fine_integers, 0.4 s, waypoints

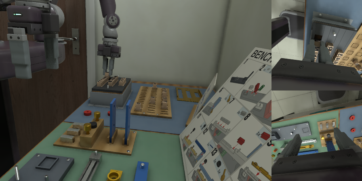R 280 -226 199, 0 0 -100, -1 100 0, 94. L 307 225 97, -5 -8 -100, 100 0 -5, 16. Base. Camera 551 -617 292, -12 95 -30, 99 15 5
28018,-22551,19937,120,-31386,-11,9400,30729,22457,9683,22009,22090,-1414,1588,0,0,0

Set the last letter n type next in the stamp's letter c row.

28013,-22640,19918,14,-31410,2,9400,30662,22338,9145,22003,22094,-1412,0,-16,-13,-2
